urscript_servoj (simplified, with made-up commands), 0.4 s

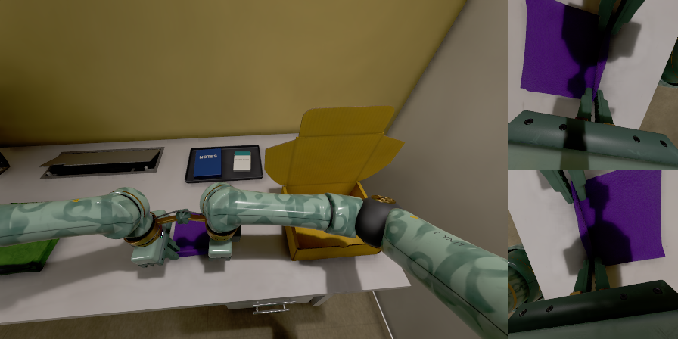R joints 62 7 -81 98 86 -105 28, 383 69 16, 0 18 -98, 100 0 0, 8. L joints 83 52 -105 122 89 -74 4, 383 183 18, -1 -17 -99, -100 1 1, 7. Torso joints 265. Base. Head -5 48. Camera 175 -7 548, 67 -6 -74, -9 -100 0
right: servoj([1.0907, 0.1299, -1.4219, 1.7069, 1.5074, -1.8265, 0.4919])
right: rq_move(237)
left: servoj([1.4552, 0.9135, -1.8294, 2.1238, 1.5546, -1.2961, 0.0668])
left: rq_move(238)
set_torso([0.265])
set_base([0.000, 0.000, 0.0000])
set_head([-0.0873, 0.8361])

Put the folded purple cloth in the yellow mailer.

right: servoj([1.1375, 0.1313, -1.4135, 1.7361, 1.5745, -1.8657, 0.5359])
right: rq_move(244)
left: servoj([1.5024, 0.9257, -1.8163, 2.1532, 1.6185, -1.3348, 0.0793])
left: rq_move(252)
set_base([0.000, 0.000, -0.0004])
